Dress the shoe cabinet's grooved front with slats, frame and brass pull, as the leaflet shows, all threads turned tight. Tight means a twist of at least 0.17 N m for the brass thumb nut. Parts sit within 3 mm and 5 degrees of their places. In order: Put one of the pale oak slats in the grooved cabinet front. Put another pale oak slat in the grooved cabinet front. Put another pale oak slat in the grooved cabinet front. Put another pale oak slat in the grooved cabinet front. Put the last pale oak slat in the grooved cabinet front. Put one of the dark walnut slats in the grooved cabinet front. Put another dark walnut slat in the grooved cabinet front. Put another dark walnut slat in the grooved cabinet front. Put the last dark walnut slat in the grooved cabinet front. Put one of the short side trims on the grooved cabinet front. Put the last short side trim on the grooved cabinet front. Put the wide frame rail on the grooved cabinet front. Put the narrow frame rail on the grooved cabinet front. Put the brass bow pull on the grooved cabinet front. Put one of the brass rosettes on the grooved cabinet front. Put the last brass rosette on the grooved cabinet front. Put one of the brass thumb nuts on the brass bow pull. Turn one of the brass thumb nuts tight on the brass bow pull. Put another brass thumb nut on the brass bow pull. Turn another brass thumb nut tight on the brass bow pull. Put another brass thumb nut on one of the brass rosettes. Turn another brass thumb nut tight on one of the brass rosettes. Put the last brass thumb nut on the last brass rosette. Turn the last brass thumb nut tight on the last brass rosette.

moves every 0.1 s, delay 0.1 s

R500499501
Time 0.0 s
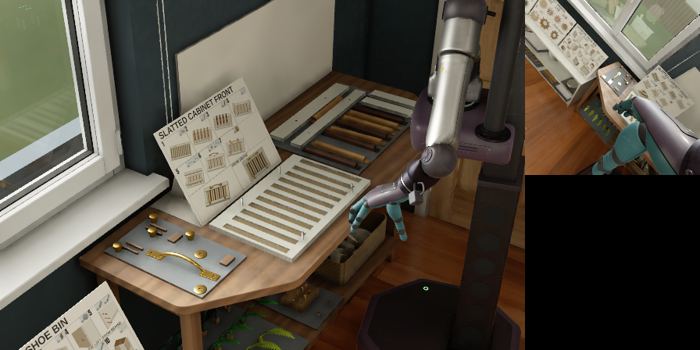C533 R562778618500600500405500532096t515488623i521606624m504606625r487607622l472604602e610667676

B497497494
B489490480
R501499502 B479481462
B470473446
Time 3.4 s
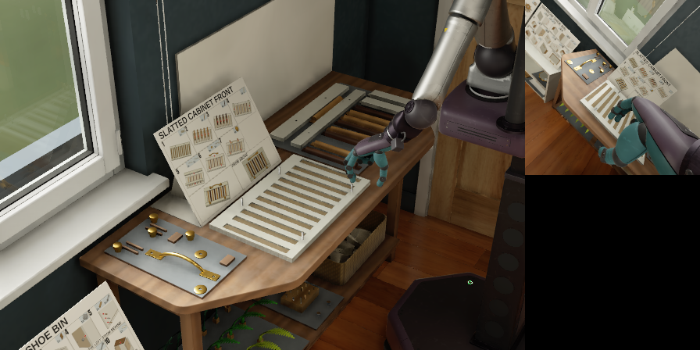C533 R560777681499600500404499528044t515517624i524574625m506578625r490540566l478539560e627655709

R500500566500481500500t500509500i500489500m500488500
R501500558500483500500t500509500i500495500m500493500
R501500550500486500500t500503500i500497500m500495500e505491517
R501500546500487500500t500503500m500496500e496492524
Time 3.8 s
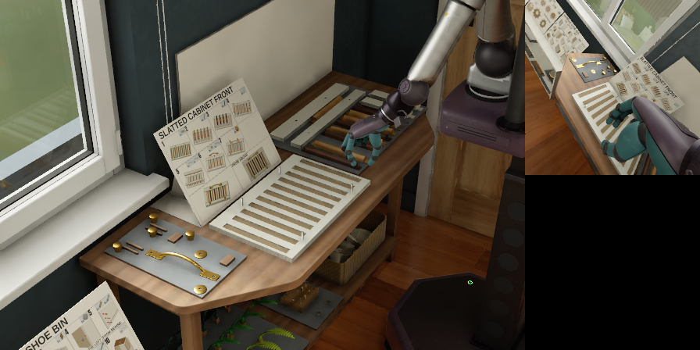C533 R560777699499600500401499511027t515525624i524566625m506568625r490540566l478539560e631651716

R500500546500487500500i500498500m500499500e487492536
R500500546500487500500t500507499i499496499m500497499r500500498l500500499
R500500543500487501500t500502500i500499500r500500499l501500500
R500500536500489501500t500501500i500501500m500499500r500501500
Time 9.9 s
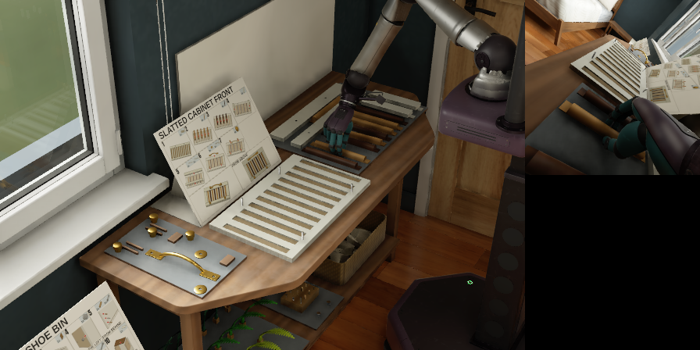C533 R557835802498600497444497418017t515531624i524562625m506562625r490540566l479539559e606704817

R500489499r500500497
R499478497r500500497l501501497
R495469487
R490466473r500500497e498472486
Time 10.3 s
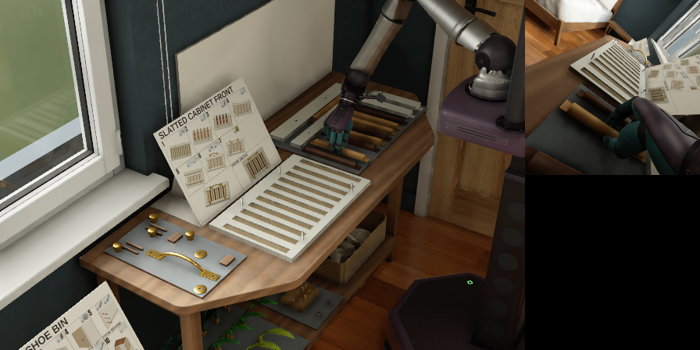C533 R557831802498600497444497418016t515531624i523562625m506562625r490540562l479540556e606699815

R483475457r500500497l500500498e491479483
R478486446e485490483
R475495440r500501497l500500498e479497481
R474499439e477502481
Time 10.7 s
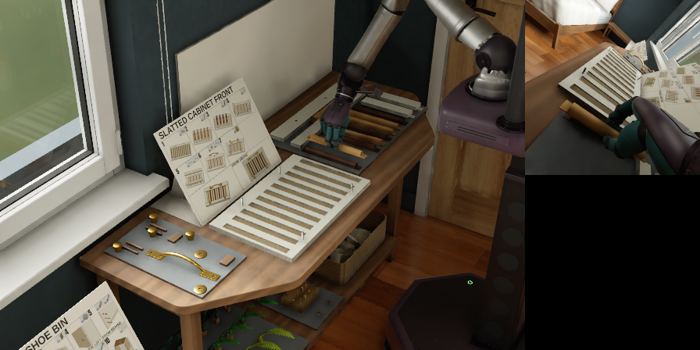C533 R551823788498600497444497417016t515531624i523562625m506562625r490540559l479540553e602694809

R475504441e476508482
R478510446r499501499l500501499e477514485
R485517460e481522492
R492521477
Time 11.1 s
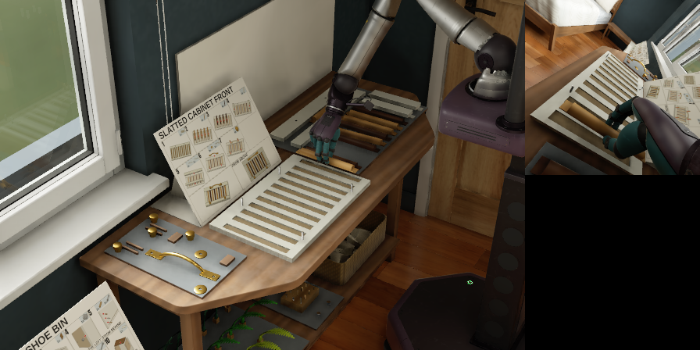C533 R542825769499600497444497417016t515531624i523562625m506562625r490541557l479540552e594697804

R497517490r500502499l500501499
hold
hold
hold
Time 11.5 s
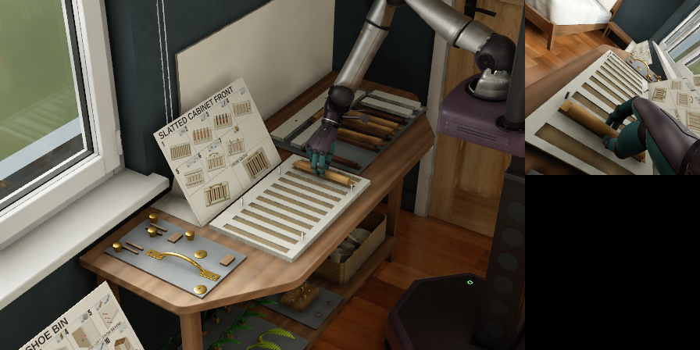C533 R541831764498600497444497417016t515531624i523562625m506562625r490543556l478542551e592702804

hold
R501502500500499500500
R501505500500498500500
R501507500
R501507500
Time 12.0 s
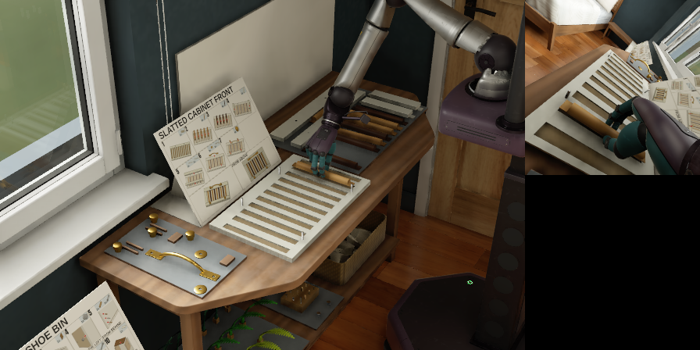C533 R541832764498600497445497417016t515531624i523562625m506562625r490543556l478542551e592703804

R501505500
hold
hold
R501500500t500506499i500497499m500497499
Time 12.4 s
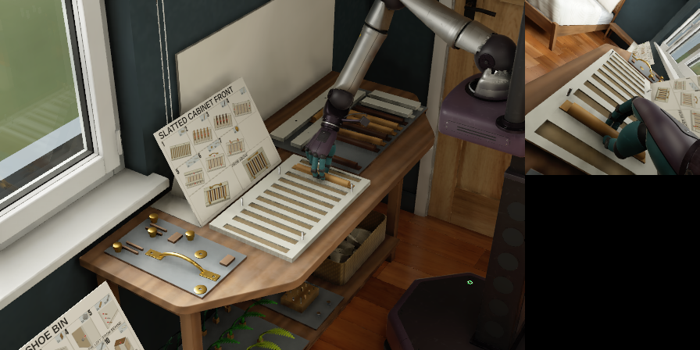C533 R541833764498600497445497417016t515531624i523562625m506562625r490543556l478542551e591704804

R501499500t500502500i500499500m500499500
Rt500499500i500501500m500501500
R502497501t500497500i500503500m500503500
R503489503
R506480507
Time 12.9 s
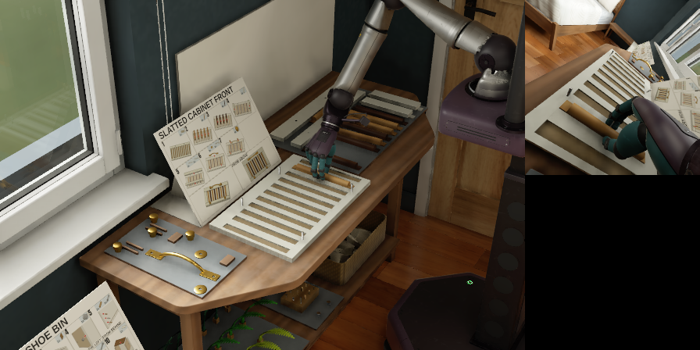C533 R541832765498600497445497417021t515529624i524565625m506565625r490543556l478542551e592703804

R514477520r500498504l500498504
R523480534r500499504l500499503e522479512
R531488547r500498507l501498506e527486519
R535494554l501500503e529492522
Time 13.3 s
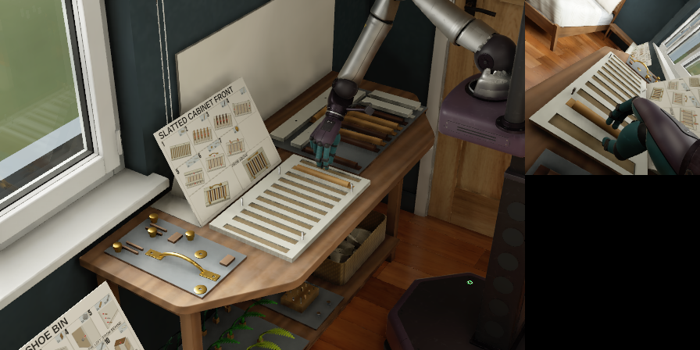C533 R547826774498600497445497417022t515528624i524565625m506565625r490541560l478540554e598696807

R537498556r500500504l500500503e528495521
R537499556r500500502l500500502e527497520
R538500556r500500502
R538500556500499500500
